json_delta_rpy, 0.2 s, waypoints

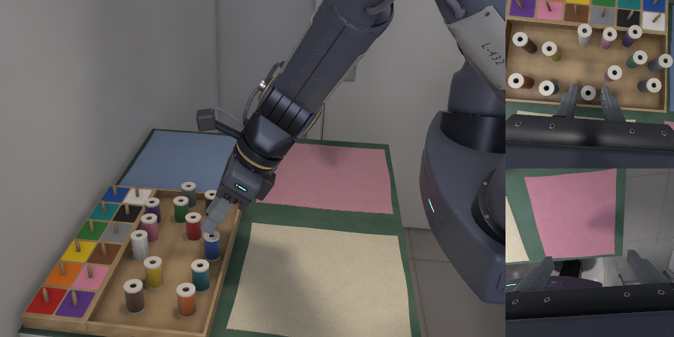R 315 -203 221, 0 0 -100, 0 -100 0, 110. L 514 134 83, 50 0 -87, 0 -100 0, 33. Base. Camera 365 810 570, 11 -86 -50, -99 -13 1

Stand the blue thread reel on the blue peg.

{"right": {"position": {"x": 0.5, "y": 0.2, "z": -0.7}}, "left": {"position": {"x": -0.3, "y": 0.7, "z": -10.1}, "rotation": {"roll": 0.2, "pitch": 0.2, "yaw": -0.4}}, "base": {"forward": 0.0, "left": -0.5, "turn_left": 0.0}}
